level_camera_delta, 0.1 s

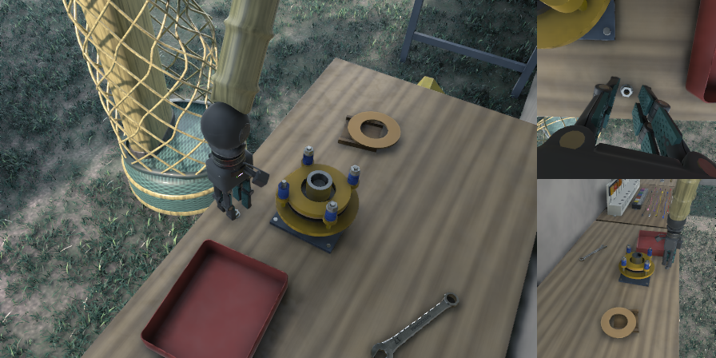R -77 766 568, 0 100 1, -72 1 -69, 32. Camera 815, 0 77 64, 100 0 0

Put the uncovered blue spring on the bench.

R511465498500530500503
